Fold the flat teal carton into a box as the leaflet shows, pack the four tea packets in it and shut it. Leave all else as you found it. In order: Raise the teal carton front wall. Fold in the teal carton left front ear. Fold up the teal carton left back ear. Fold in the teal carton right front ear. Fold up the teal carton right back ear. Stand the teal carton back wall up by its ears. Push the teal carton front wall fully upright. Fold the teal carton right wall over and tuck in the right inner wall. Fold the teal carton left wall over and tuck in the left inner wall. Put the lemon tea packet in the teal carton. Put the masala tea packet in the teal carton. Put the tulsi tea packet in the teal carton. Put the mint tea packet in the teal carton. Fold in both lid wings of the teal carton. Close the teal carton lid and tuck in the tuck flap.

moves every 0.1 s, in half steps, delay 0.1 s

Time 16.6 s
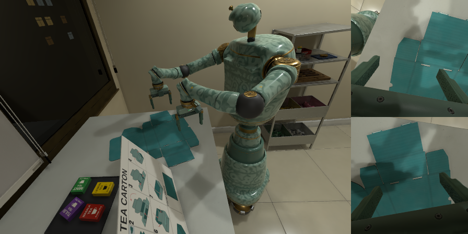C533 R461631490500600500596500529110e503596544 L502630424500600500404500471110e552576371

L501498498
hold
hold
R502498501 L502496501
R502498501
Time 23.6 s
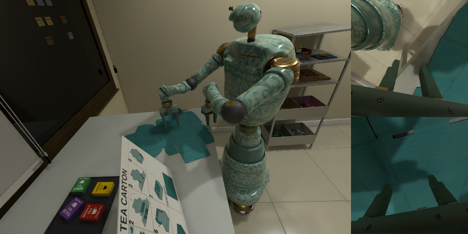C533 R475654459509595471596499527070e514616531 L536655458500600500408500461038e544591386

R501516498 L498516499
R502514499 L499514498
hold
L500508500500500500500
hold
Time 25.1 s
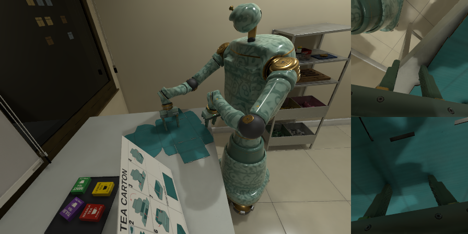C533 R475657458508595470596501526070e515618531 L533656457490595529406501465038e558601373

L495490489501554518500
L489490491480530525500
L480488495468496534500
L469480501469466538500e452498543
L458472500479452535500
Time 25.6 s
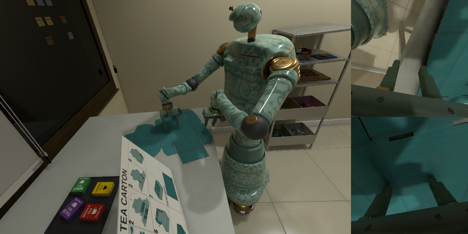C533 R474657458508595470596500527069e515617530 L531654455477595522403480485037e560600371

L446462495489464526500
L436460487496484516500
L435470484500498500500
L438486479504502486500
L440502480507506475500
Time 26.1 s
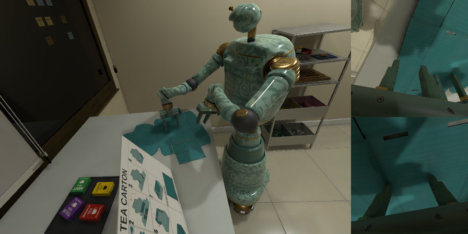C533 R475657459508595470596501527071e515618531 L517646453463592510411467468038e553596377

L445512483509506472500
L466510489507504481500
L494504495503502495500
L534496494494498508500
L564492490487496514500
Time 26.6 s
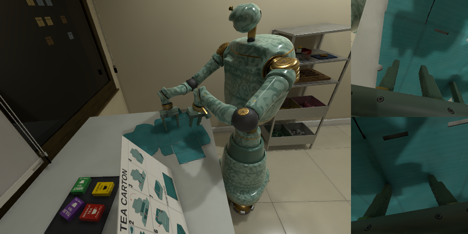C533 R475657459508595470596501527071e515618531 L509648450477596515406482470038e552594376

L577494480484496515500
L577502469482498516500
L560510447481498512500
L541516428479498508500
L532518416479498506500
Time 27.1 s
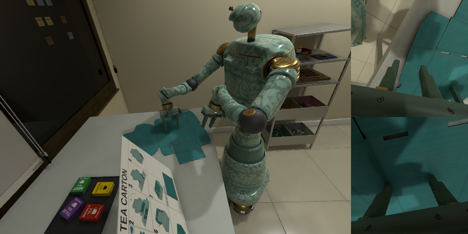C533 R475657459508595470596501527071e515618530 L526648443465594501410467471038e557593371

L529518419479500506500
L518512447487500504500
hold
hold
hold
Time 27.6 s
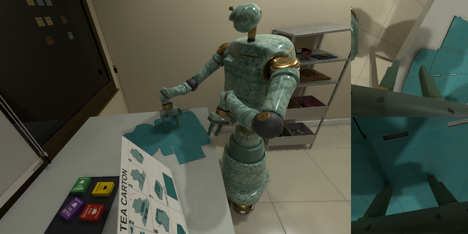C533 R475657459508595470596501527071e515618531 L531651427461591489412459475038e566592363

hold
hold
L498500499
hold
hold
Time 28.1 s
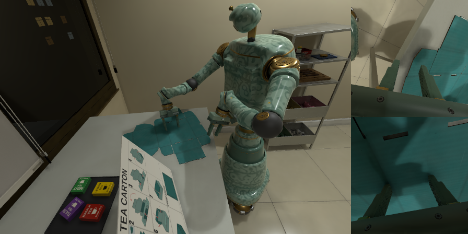C533 R475657459508595470596501527071e515618531 L531651427461591489412459475038e566592363

hold
L515494529508504483500
L528488561516506468500
L527486578516504462500
L520492577515500465500
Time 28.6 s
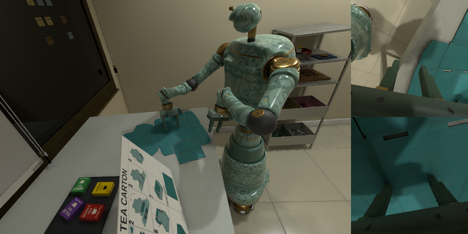C533 R475657459508595470596501527071e515618531 L534650433471596494408471475038e562591365

L503502574510494470500
L487512570503486476500e444510564
L479526562501484481500
L479534550500486485500
L485536527
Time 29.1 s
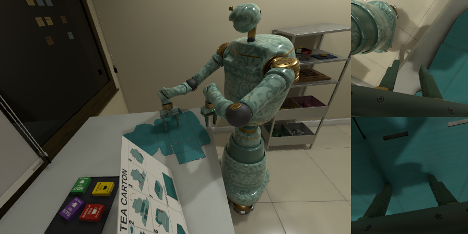C533 R475657459508595470596501527071e515618530 L533653454498600500406498466038e548592381

L490530507499498498500
L488518495
L481504493502500501500
L479500493507500504500
L487496498516500506500
